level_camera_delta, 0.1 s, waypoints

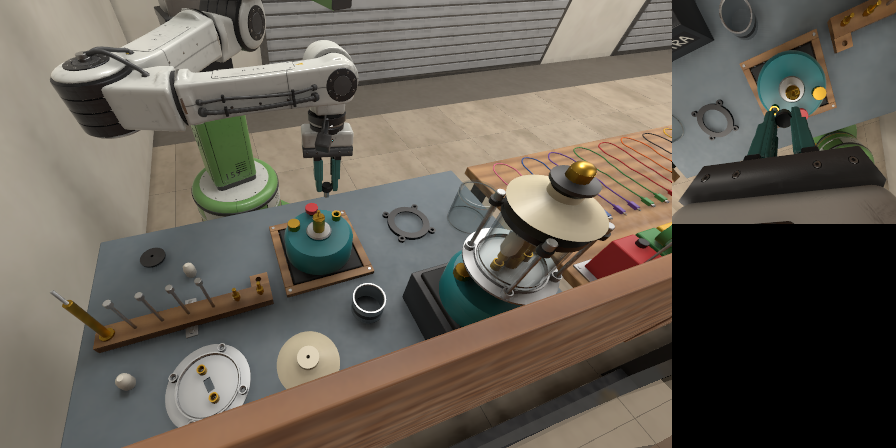R -3 433 501, 2 99 -16, -99 -1 -14, 22. Base. Camera 637, 3 75 67, 100 -4 0

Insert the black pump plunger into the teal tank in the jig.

R524536517500501500495 B500500500
